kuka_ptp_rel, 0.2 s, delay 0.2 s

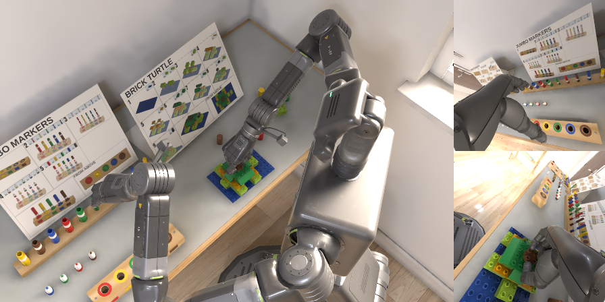R joints 64 73 -111 126 48 -24 7, 267 -206 59, 0 -1 -100, 46 89 -1, 16, tips 16 25 107, 17 67 108, 6 45 62, -11 43 56, -22 41 51. L joints 66 33 -48 116 45 -107 57, 470 135 336, 0 0 -100, -100 0 0, 96, tips 15 12 123, 21 -106 124, 4 -106 125, -13 -107 122, -28 -104 102. Torso joints 371. Base. Camera 92 596 1455, 14 -51 -85, -95 -32 4

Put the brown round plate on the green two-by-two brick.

R: PTP_REL {A1 -0.58, A2 -0.34, A3 0.20, A4 -0.67, A5 -0.10, A6 0.29, A7 0.78}
R: GRIP(0.7)
